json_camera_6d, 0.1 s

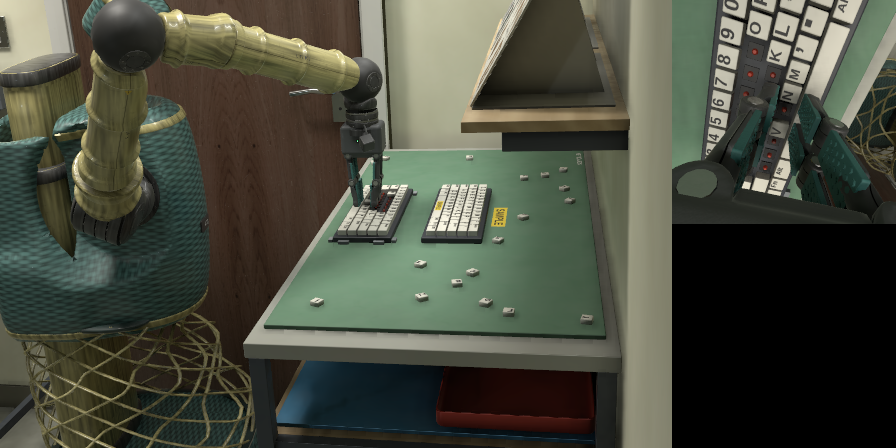R 61 -59 1838, 7 94 33, -97 -1 23, 22. Base. Camera 600, -7 -94 -33
{"arm": {"position": [0.061, -0.059, 1.838], "rotation": [-0.215, 0.336, -0.917, -0.974, -0.008, 0.225], "gripper": 0.022}, "base": [0.000, 0.000, 0.000]}

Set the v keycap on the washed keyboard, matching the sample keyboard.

{"arm": {"position": [0.062, -0.059, 1.837], "rotation": [-0.214, 0.335, -0.917, -0.974, -0.006, 0.225], "gripper": 0.031}, "base": [0.000, 0.000, 0.000]}
